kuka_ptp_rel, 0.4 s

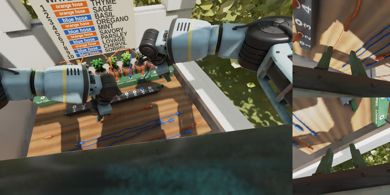R joints 105 17 -106 80 77 -96 -24, 537 -168 202, 13 -45 -89, 99 -1 15, 40. L joints 97 22 -115 94 80 -92 10, 423 192 90, -6 47 -88, -92 -38 -14, 40. Torso joints 503. Base. Camera 106 -9 619, 59 -7 -80, -12 -99 0

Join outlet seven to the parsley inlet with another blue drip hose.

R: PTP_REL {A1 -4.81, A2 -2.24, A3 -9.73, A4 6.46, A5 -5.71, A6 -4.87, A7 1.39}
L: PTP_REL {A1 -1.42, A2 -3.12, A3 -6.37, A4 0.24, A5 1.77, A6 -7.78, A7 -6.24}
